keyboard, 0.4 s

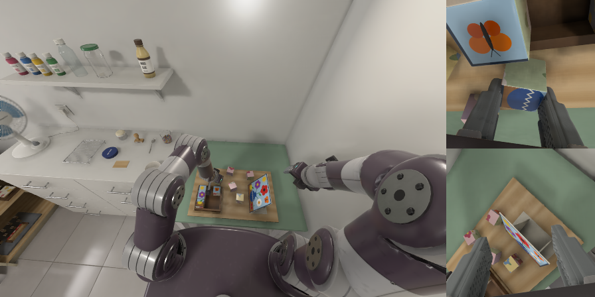R 290 533 310, 4 87 49, 73 31 -62, 66. L -33 822 469, 20 89 41, -90 0 44, 41. Base. Camera 874, 0 75 66, 100 0 0

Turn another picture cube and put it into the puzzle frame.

L> a3 r61 s9 e7 j1 x6
